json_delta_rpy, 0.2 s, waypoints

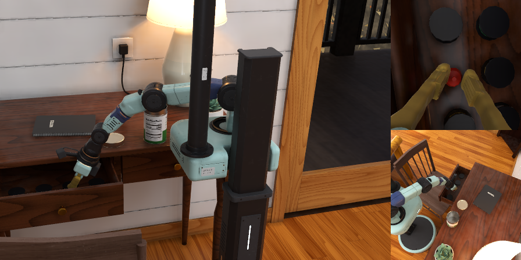R 230 446 55, 16 41 -90, 93 -36 0, 18. Camera -1291 583 991, 85 -30 -43, -31 -95 5

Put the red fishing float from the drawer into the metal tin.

{"arm": {"position": {"x": 0.0, "y": -0.8, "z": -11.2}, "rotation": {"roll": 0.0, "pitch": -0.1, "yaw": -0.1}}}
